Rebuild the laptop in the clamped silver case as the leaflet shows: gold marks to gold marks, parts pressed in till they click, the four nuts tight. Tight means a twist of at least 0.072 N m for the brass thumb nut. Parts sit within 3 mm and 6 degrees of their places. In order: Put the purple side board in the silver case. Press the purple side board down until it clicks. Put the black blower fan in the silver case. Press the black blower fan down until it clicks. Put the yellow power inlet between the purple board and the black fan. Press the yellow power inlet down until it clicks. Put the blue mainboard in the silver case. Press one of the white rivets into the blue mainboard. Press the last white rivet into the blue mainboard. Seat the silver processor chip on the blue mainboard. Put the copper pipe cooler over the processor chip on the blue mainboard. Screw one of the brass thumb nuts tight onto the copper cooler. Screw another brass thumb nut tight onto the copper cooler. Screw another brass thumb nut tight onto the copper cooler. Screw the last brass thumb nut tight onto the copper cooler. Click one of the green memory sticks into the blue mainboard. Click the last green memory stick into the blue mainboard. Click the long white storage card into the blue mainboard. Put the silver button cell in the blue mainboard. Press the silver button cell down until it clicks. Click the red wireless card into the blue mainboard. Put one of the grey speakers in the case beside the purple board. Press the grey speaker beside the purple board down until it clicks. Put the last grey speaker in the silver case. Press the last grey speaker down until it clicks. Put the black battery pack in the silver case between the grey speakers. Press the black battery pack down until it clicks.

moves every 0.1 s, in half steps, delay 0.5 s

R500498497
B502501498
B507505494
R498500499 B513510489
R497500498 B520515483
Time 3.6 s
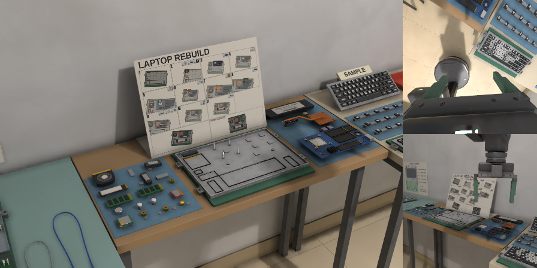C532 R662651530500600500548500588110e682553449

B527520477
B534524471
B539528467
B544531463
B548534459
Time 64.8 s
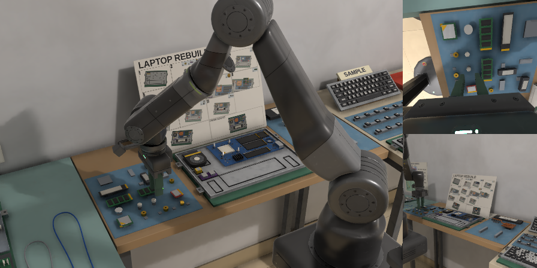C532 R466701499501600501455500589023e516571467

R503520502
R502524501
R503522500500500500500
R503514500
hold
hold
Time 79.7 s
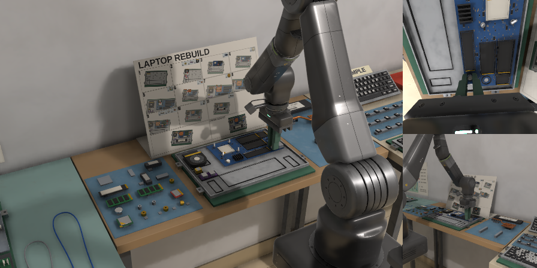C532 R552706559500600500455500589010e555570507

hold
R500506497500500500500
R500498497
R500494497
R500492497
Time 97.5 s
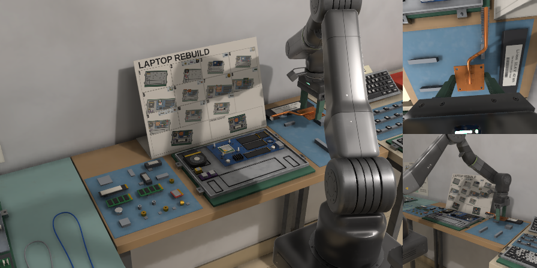C532 R588698597501600500455500589067e575582525

R404498445
R404498445499498502500
R404498445
R404498445
R405498444499500502500
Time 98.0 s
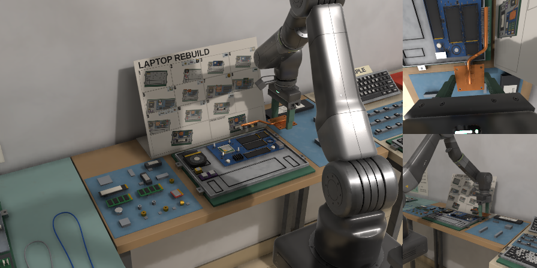C532 R559698581501600500455500589067e561575516

R407498445
R411500448
R435510463
R462518477
R484514491
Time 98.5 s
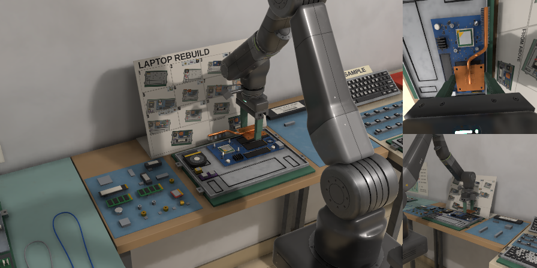C532 R533698567501600500454500589067e548572506

R498506496
R503500500
hold
hold
hold
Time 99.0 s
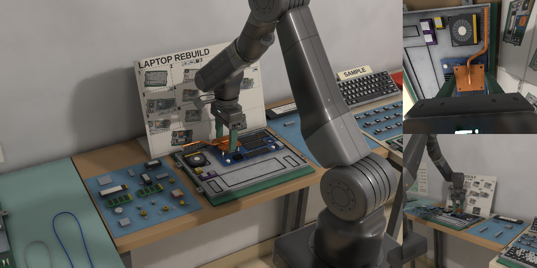C532 R515700557500600500454501589067e538572501

hold
hold
R503498500
hold
R503498500
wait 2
R501502498499500502500
R501506498
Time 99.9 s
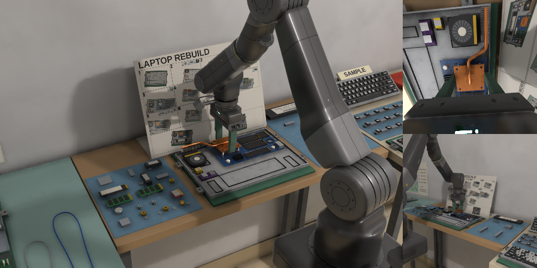C532 R515702557500600499454501589067e538572501

R501508498499500502500
R501506498
hold
R501500498
hold
hold
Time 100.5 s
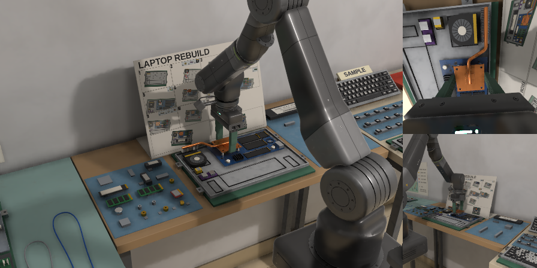C532 R515702557500600499454501589067e538573502

R501502498
R501506498
R501506498
R501504498
R501504498
hold
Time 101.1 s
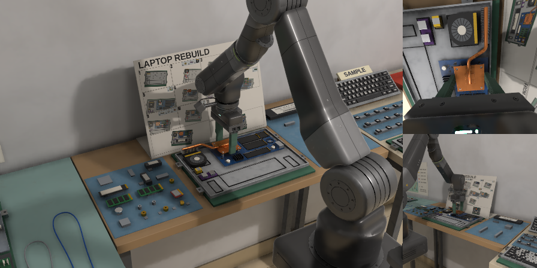C532 R515704557499600498454501589067e537574502

hold
R501500498
hold
hold
R501500498499500502510
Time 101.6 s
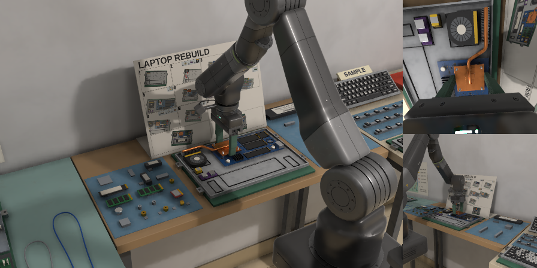C532 R515705557499600499454501589067e537574503

R501500498499500502504
hold
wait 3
R501490498
R500474497
R486464485502484501500
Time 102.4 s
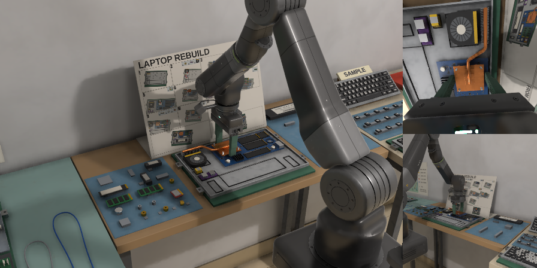C532 R515705557499600498454501589071e537574503

R463466466503458500500
R443476449501436498460
R431490438500420500460
R428496433502414501460
R424498430502414501500
R424498430500414500500
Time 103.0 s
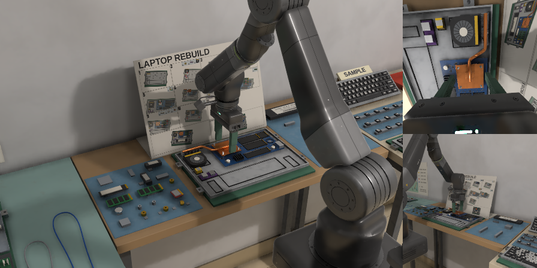C532 R514701556498600499450500587071e538572500

R426500432500414500475
R428502433500416500500
R430504437500420500500
R446514451500438500500
R474528474499468502500
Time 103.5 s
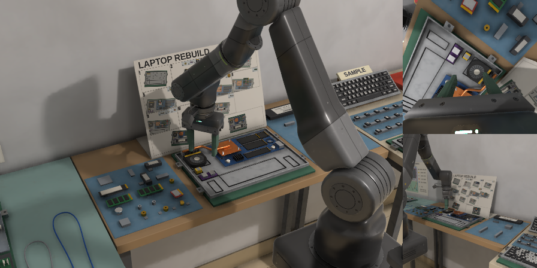C532 R498698541500600500408500539061e530570489

R494530491499490502500
R501514498
R503502500
hold
hold
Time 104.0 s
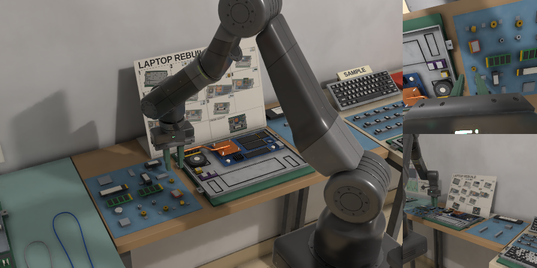C532 R476700523501600501409501459025e521572480

hold
R501510498
R502520497500498503500
R502524497
R501522498
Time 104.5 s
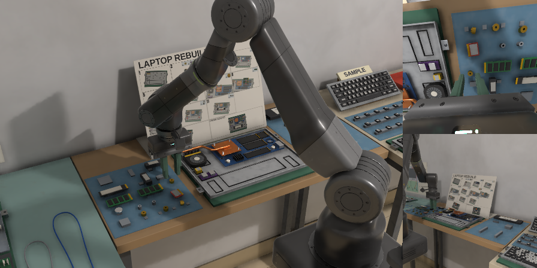C532 R475704522501600500411501455025e518574481

R501514498
hold
hold
R503498500500500500475
R503498500
hold
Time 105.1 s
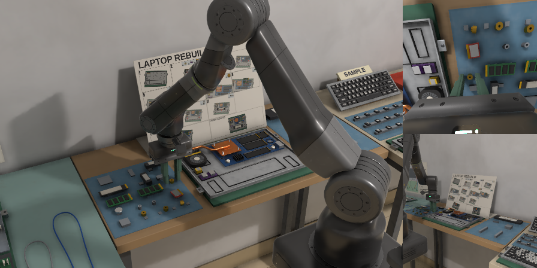C532 R475709521500600500411500454025e515576482

hold
hold
hold
R503480500
R504460501
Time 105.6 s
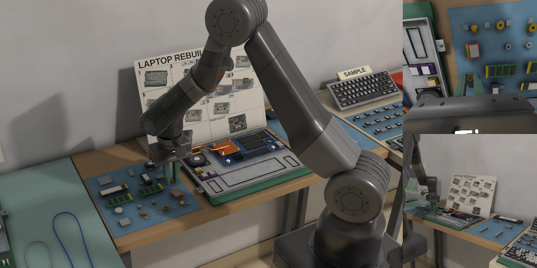C532 R475710521500600500411500454013e515577482

R519448511
R538450525
R563468543500498500500
R582488557500496500500
R592498564500496500500
R594500565501496498500
R592498564
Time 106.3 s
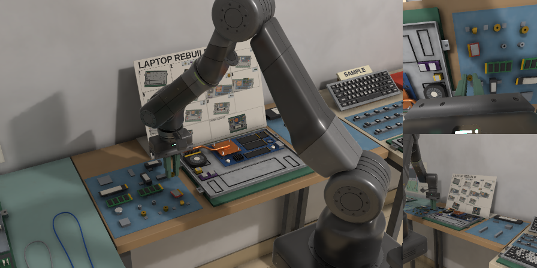C532 R476704522500600500411500454012e520573481

R587500561501496498500
R567506544
R543510526
R521508512
hold
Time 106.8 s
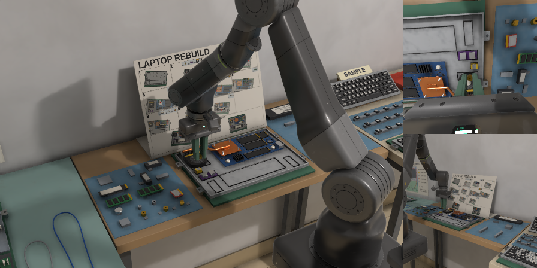C532 R498699538499600500412499452012e531569488

hold
hold
R501504498
R501508498
R500508497
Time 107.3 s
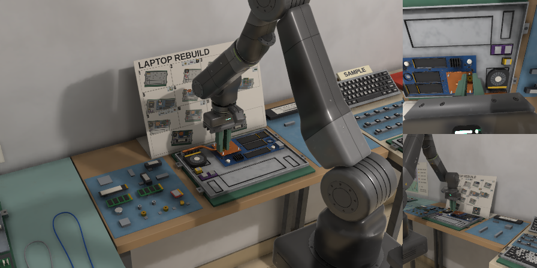C532 R513701548500600500413500450012e537569496

R500506497
R501506498
R503504500
hold
hold
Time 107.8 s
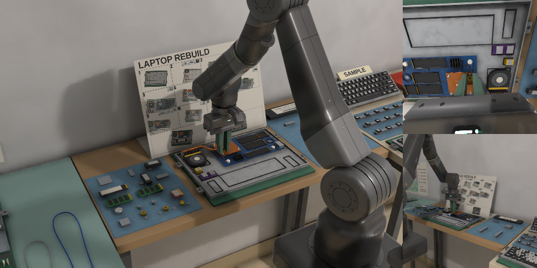C532 R513702548500600500413500450012e537570496

R501502498502546501500
R501502498502592501500
R502502497499610502500
R502502497499612502500
R502502497500614500500
R501502496498614499500
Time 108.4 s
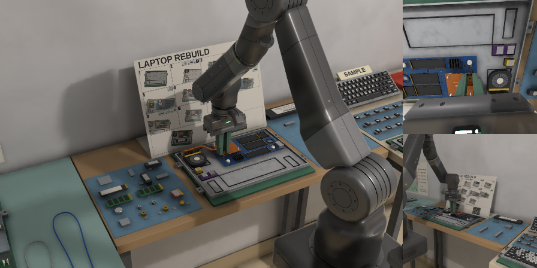C532 R513703548500600500413500450012e536571497

R501502496499614502500
R501502496499612502500
R501502496499612502500
R499502494499614502500
R499502494497614500500
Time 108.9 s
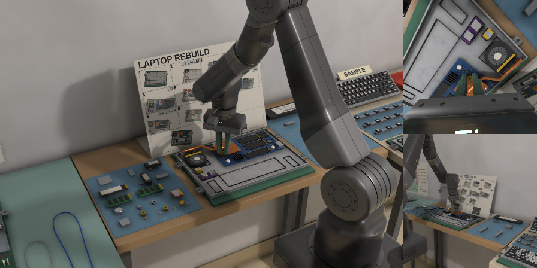C532 R513703548500600501410499543012e536570496

R499502494497612500500
R498502496499612502500
R498502496499614502500
R498502496499614502500
R498502496499614502500
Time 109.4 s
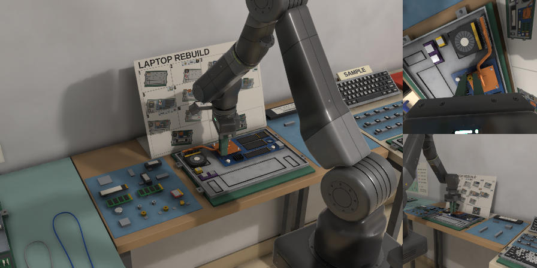C532 R513703548500600501493499600012e536570496

R497502498499612502500
R497502498499612502500
R497502498500614503500
R497502498500614503500
R498502499500612503500
